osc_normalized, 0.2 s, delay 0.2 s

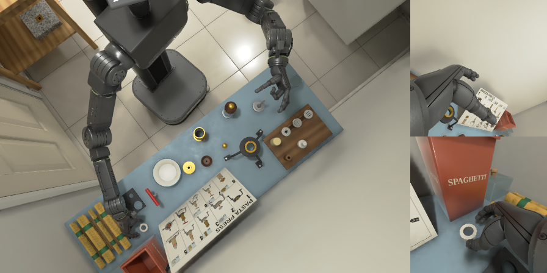R 506 -668 32, 52 19 -83, 35 -94 0, 47, tips 13 9 105, 20 70 106, 5 69 105, -8 33 56, -18 33 50. L 559 52 435, 5 -100 -6, -99 -6 13, 81, tips 13 11 103, 20 -89 104, 5 -89 105, -8 -34 56, -18 -33 50. Base. Camera 525 -231 1255, -5 7 -100, 75 66 0

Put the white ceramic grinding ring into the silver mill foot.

[0.000, -0.001, -0.004, 0.000, 0.000, 0.000, -0.17, 0.000, 0.000, 0.000, 0.000, 0.000, 0.000, 0.000, 0.000, 0.000, 0.000, 0.000, 0.000, 0.000, 0.000, 0.000, 0.000, 0.000, 0.000, 0.000, 0.000, 0.000, -1.00, 0.000, 0.000, 0.000, 0.000, 0.000, 0.000, 0.000, 0.000, 0.000, 0.000, 0.000, 0.000, 0.000, 0.000, 0.000, 0.000, 0.000, 0.000]
